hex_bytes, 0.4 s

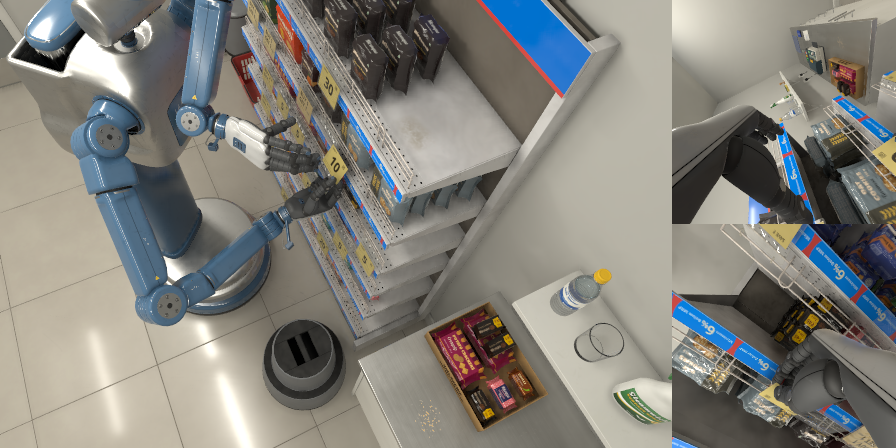R 50 1336 840, 47 -84 27, 75 54 39, 0, tips 21 58 176, 33 74 177, 9 75 178, -14 61 79, -31 59 72. L -49 1069 789, 91 20 38, -39 5 92, 136, tips 21 16 175, 30 -148 177, 6 -149 178, -18 -150 173, -40 -147 146. Camera 2550, 4 89 46, 100 -4 0

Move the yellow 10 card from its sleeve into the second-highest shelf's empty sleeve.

7B38028047FF7F97F6FFF800800800800800800800800800800800800800800800800800800800800800000800800800800800800800800800800800800800800800
